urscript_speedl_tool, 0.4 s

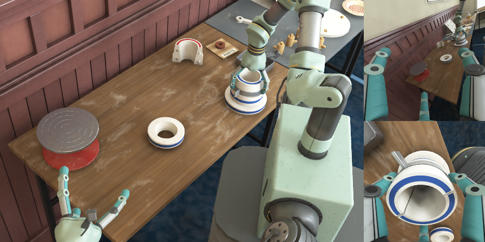R 317 1140 1309, 0 100 0, -20 1 -98, 112, tips 0 -68 147, 55 29 147, -55 30 147. L -156 885 613, 7 7 100, 99 -10 -6, 142, tips 0 82 147, 71 -41 147, -71 -41 147. Base. Camera 1231, 4 72 69, 100 -6 0

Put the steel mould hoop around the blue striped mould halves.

speedl(in_tool([0.002, 0.003, 0.006, 0.00, 0.00, 0.00]), a=5) # right
rq_move(80) # right
set_thumb([0.000, 0.000, 0.000]) # right
set_index([0.000, 0.000, 0.000]) # right
set_middle([0.000, 0.000, 0.000]) # right
speedl(in_tool([0.000, 0.000, -0.002, 0.00, 0.00, 0.00]), a=5) # left
rq_move(0) # left
set_thumb([0.000, 0.000, 0.000]) # left
set_index([0.000, 0.000, 0.000]) # left
set_middle([0.000, 0.000, 0.000]) # left
set_base([0.000, 0.000, 0.000])
